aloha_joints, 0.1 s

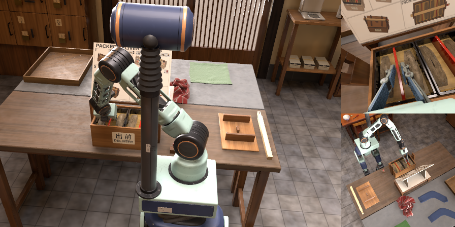R joints -78 45 -25 110 -73 20 130, 468 389 925, 67 0 -74, 1 -100 0, 20. Torso joints 405. Base. Camera -884 44 1931, 82 3 -58, 7 -100 5
[-1.355, 0.786, -0.442, 1.920, -1.267, 0.347, 2.272, 0.14, 0.405, 0.000, 0.000, 0.000]

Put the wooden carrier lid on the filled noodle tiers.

[-1.348, 0.711, -0.410, 1.945, -1.217, 0.398, 2.197, 0.14, 0.405, 0.000, 0.000, 0.000]
